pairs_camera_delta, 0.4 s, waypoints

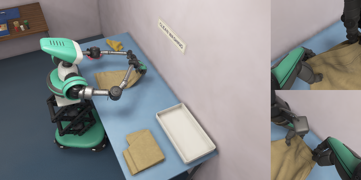R 54 -166 1944, -2 63 77, 82 -44 38, 0, tips 14 42 124, 21 54 126, 5 54 126, -13 47 122, -27 49 110. L 46 -187 2088, -3 85 53, -97 11 -24, 51, tips 15 -14 124, 21 -80 126, 4 -80 126, -13 -80 122, -27 -83 109. Base. Camera 2320, 2 -63 -77

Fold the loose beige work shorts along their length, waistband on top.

R: position x=+0 y=+0 z=+0 thumb thumb_x=+5 thumb_y=+33 thumb_z=-19 index index_x=-2 index_y=-23 index_z=-11 middle middle_x=+0 middle_y=-11 middle_z=-5 ring ring_x=+0 ring_y=+1 ring_z=+0 little little_x=+0 little_y=+0 little_z=+0 | L: position x=-3 y=+2 z=-1 rotation rx=+0.0 ry=+0.4 rz=-0.3 grip=-20 thumb thumb_x=+0 thumb_y=-13 thumb_z=+0 index index_x=+0 index_y=+10 index_z=+0 middle middle_x=+0 middle_y=+9 middle_z=+0 ring ring_x=+0 ring_y=+9 ring_z=+0 little little_x=+0 little_y=+9 little_z=+0 | base forward=+0 left=+0 turn_left=+0.0
